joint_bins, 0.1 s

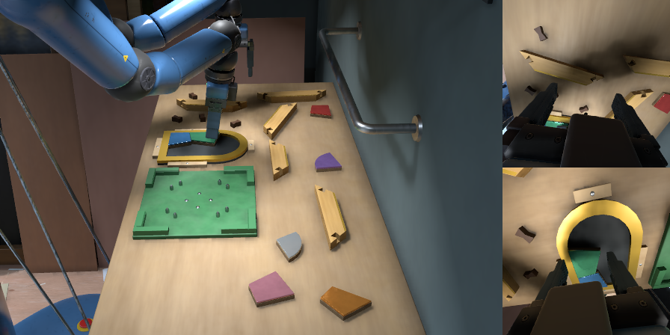R joints -42 35 58 8 -96 60, 466 174 48, -14 6 -99, -30 -95 -1, 68. L joints 15 26 85 -1 -111 58, 567 352 110, 0 0 -100, 95 -30 0, 94. Torso joints 641. Base. Camera 168 -1032 668, 27 82 -51, 95 -32 -1

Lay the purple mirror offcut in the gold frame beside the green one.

132 126 139 119 125 122 211 128 128 128 128 128 128 255 128 128 128 128
